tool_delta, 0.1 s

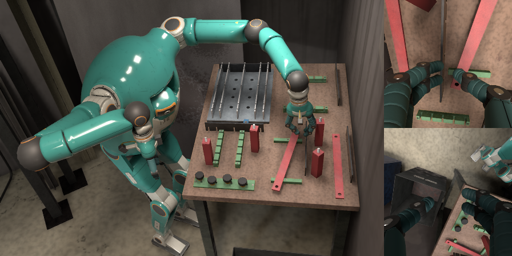R -265 1008 874, 0 100 0, -22 0 98, 39, tips 0 -29 146, 12 27 147, -12 27 147. L 238 1155 1113, 8 100 -1, -98 9 19, 13, tips 0 16 145, 12 -14 146, -12 -15 147. Base. Camera 1267, -10 69 71, 99 14 0

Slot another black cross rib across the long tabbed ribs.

R500500500500500500501t500500500i500500500m500500500 L519486524501500500499t500499500i500500500m500500500 B500500500
